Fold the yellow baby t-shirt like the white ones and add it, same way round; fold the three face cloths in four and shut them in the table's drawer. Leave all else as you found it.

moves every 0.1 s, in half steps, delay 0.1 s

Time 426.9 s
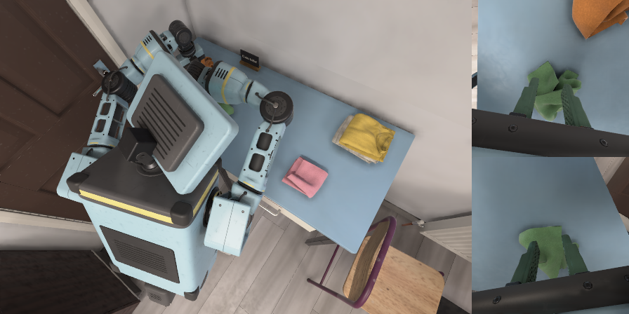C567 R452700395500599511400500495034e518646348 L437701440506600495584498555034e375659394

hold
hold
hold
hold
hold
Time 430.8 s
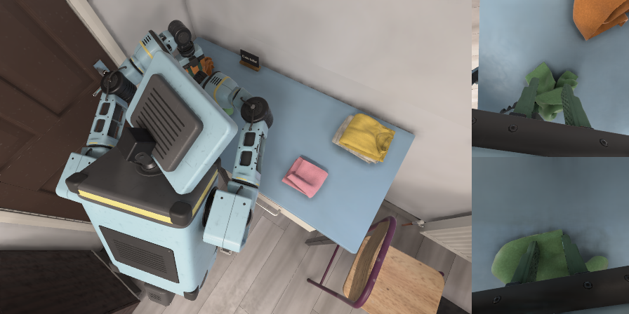C567 R450732408507600499402507520034e503664357 L437701440506600496584498555034e375659395

R506508499500500500496
R506508499
R506508499498500498496
R508508499
R506508497500500500496
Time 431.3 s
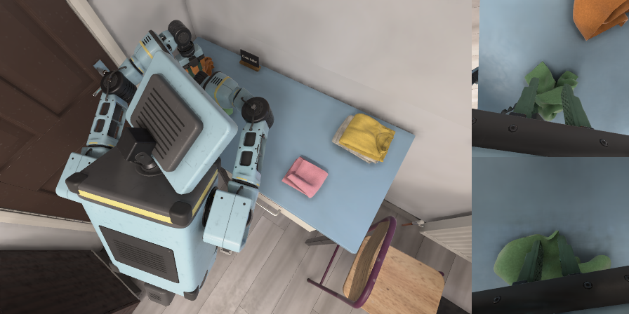C567 R451732408507600499402507520022e504664357 L437701440506600496584498555034e375659395

R508508497500500500500
R508508499500500500496
hold
R506508499498500500496
R508508499
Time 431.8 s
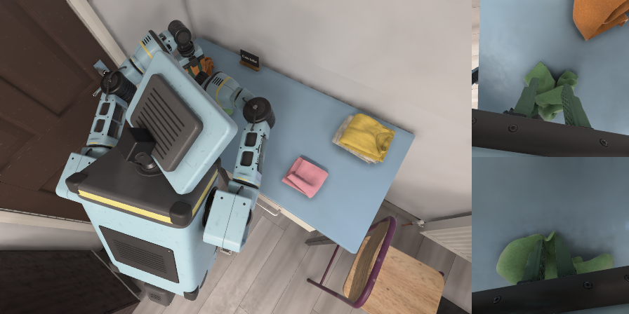C567 R452732407507600499402507520012e505664357 L437701440506600496584498555034e375659395

R508510499500500498497
R508510499500500498500
R506508497498500500497
R506508497
R506508499
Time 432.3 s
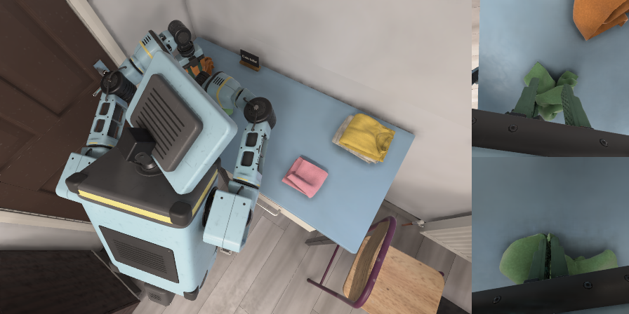C567 R453732407507600499402507520004e506664357 L437701440506600496584498555034e375659395

hold
hold
hold
R503486494500498502500 L504502504502506500500
R503464488501494506500 L509504507504512500500
R503454484501494510500 L511504509506512499500
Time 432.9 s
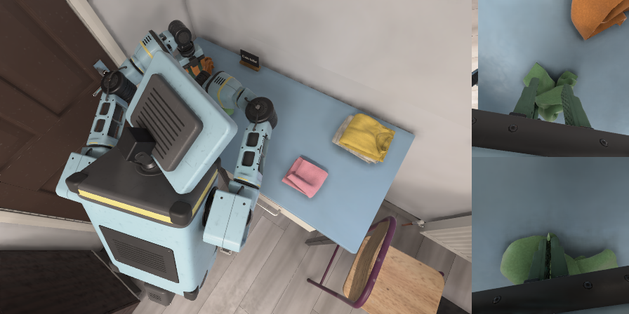C567 R454730406505600499402506518004e507664356 L437702441506600496585497552034e375659395

R502460480501494508500 L509504509506512497500
R504470476500492504500 L509504509506514497500
R507476471500488502500 L509506509506514499500
R511480465500488500500 L511506509506512499500
R512482459500488500500e532480481 L509504509506512497500
